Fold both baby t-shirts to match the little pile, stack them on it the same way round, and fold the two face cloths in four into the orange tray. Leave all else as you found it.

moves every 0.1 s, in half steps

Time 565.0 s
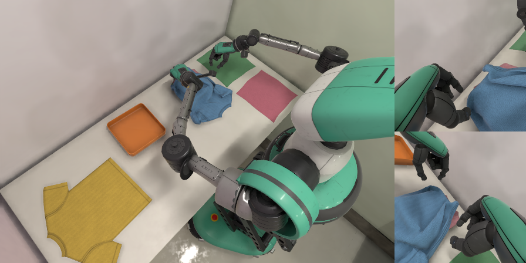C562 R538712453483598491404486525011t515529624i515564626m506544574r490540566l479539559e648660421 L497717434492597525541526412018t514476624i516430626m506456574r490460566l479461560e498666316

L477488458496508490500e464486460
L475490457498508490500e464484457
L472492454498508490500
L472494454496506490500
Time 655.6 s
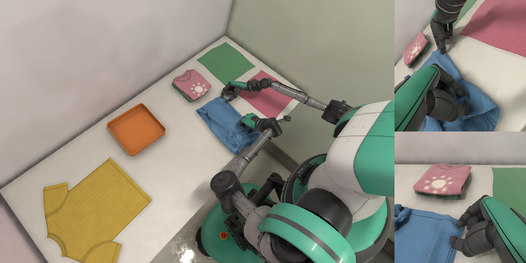C562 R556744428449576460439500579009t516529625i515562626m506544574r490540567l479539560e661689378 L582743386500600500545500411004t515467625i516439626m506457575r490459566l479461560e539688297

Rt499505500i501494500 Lt500493499i501508499
R500506500t499505500i501495500 Lt500492499i501508499
Rt498505500i500495500 Lt500491499i501508499
R500506500t498506500i500494500 Li501507498
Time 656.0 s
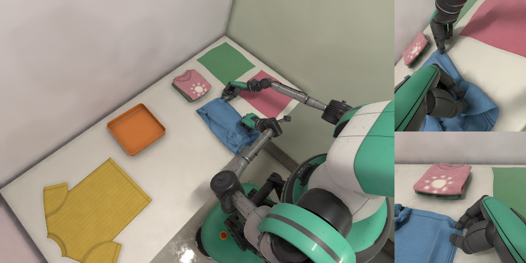C562 R556744428449576460439500579003t517532625i516556626m506544575r490540567l479539560e660689378 L582743386500600500545500411000t514462625i516445627m506457575r490459566l479461560e539688297

Rt498507499i501494499 Lt501492497i501509497m500500499
Rt498508499i501494499 Lt502479492i503520492m500500497r500500497l500500498
Rt498508499i501495499 Lt504468485i506530485
R500508500t497503499 Lt504463482i506533482m500500497l501500497
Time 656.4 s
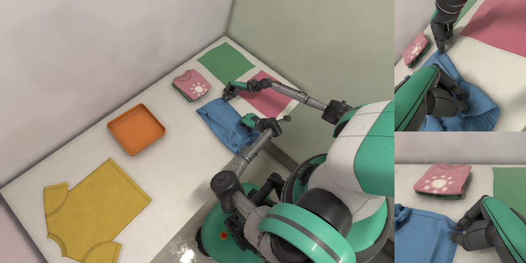C562 R556744428449576460439500579000t518535626i517552626m506544575r490540567l479539560e661689378 L582743386500600500545500411000t516462626i519448626m506457572r490459564l479461559e539688297

Rt498510497i501493498m500500499r500500499 Lt504462483m500500497r500500497l501499497
R500506500t499522492i503481492m500500497r500500497l500501498 Lm500500497
Rt501533486i506471485l500500497 Lt505463483m500500497r500500497l500500498
Rt501535483i506469482m500500497r500500497 Lm500500497r499500497l500500498
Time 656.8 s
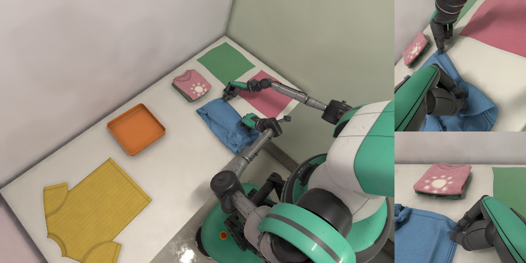C562 R556744428449576460439500579000t518536626i517551625m506544572r490540564l479539558e661689378 L582743386500600500545500411000t514460626i516447626m506457569r491459561l479460556e539689297

R500508500m500500497r500500497l501500497 Lm500500497l500500498
Rm500500497r500500497 Lm501500497r500499497l500499498
Rm500500497r500500497l501501498 Lm501500497r500499497l500499498
Rm500500497r500500497l500500498 Ll500499498
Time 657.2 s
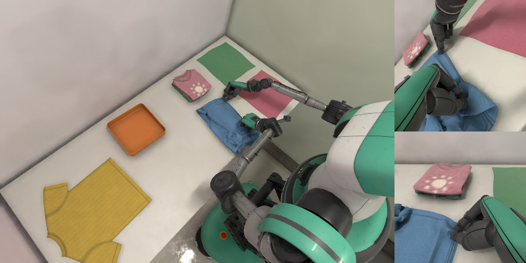C562 R556745428449576460439500579000t518536625i517551625m506544569r490540561l479539555e660689378 L582743386500600500545500411000t514460625i516447626m507457565r490459558l478459553e539688297

Rm500500497l500500498 Lm500499498r500499498l500499498
Rm500500497r500501497l500500498
Rm500500497l500501498 Lr500499499
Lm500499499r499499499
Rm500501498r499501498l500501499
Rl500501499
Rr500501499
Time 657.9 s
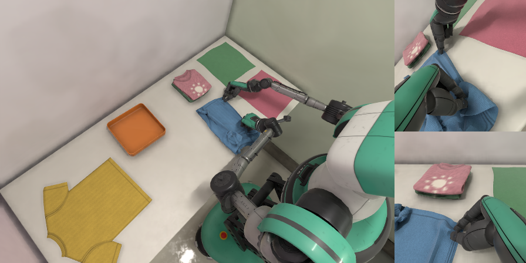C562 R556745428449576460439500579000t518536625i517551625m506545563r490543556l478541551e660689378 L582743386500600500545500411000t514460625i516447626m507455562r490457556l478458551e539689297

Rr500502499
Rl500501500
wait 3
R500502500501500496500 L497500500
R499496499504502493500 L497494500
R496488499507500490500 L496486501
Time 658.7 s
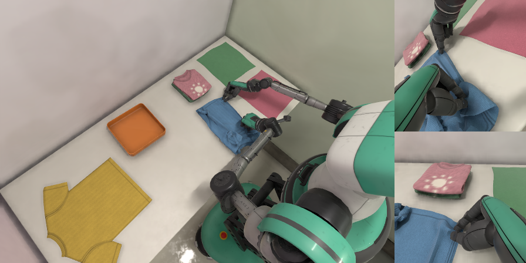C562 R556744427451578461439501579000t518536625i517551625m506545563r490543556l478542551e661689378 L582742386500600500545500411000t513460625i516446626m507455562r490457556l478458551e539688297

R496482499508500489500t501531486i506472485 L497478500
R493476496510500487500t500523491i504479491m500501499 L496474496
R494478494511500486500t499518494i503484494 L494474494
R491480492512500484500 L491474494501500496500
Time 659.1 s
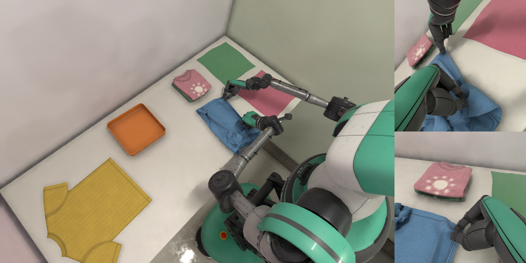C562 R555741427458584467439500579000t518536625i517550625m506546562r490543556l478542551e662686380 L581738385500600500545500411000t513460625i516446626m507455562r490457556l478458551e537688297

R487482490511500483500t499520493 L489476492501500493500
R486484489510500484500t499521493i503484493m500499500 L486478489501500493500
R486488489511500486500 L486482489503500494500
R486492489508500489500 L487486490
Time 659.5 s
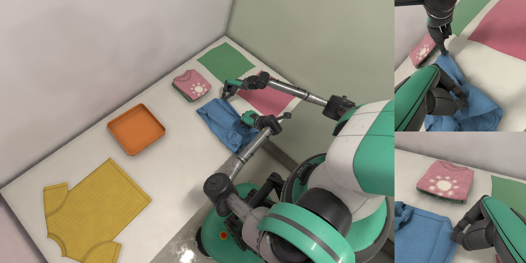C562 R553738425467591474439501579000t517535626i517549625m506545562r490543556l478542551e660686381 L579733383504600502545500411000t513460625i516446626m507455562r490457556l478458551e533688294

R489494492506500491500 L491490492501500496500
R494496494 L496494496
R499498499503500497500
R500500500 L500500500
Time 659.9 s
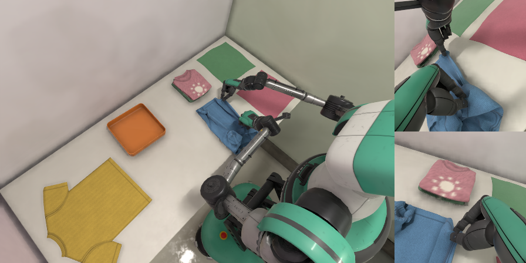C562 R551737424471593477440500580000t517535626i517549625m506545562r490543556l478542551e659686382 L578732382506600503545500411000t513460625i516446626m507455562r490457556l478458551e531688292

hold
hold
R497498497503500497500 L496498496501500499500
R494494494504500493500 L491496492501500496500
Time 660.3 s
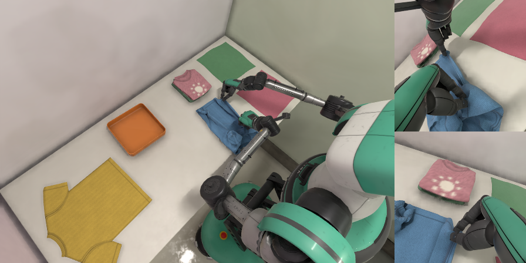C562 R551737424472594479440500580000t517535626i517549625m506545562r490543556l478542551e658686382 L577732382507600503545500411000t513460625i516446626m507455562r490457556l478458551e531688292

R490492490507498490500 L486494489504500493500
R487492488510498487500 L483494486506500491500
R483494486512500484500 L481494485505500489500e473500474
R483494486512500481500 L480496483504500487500
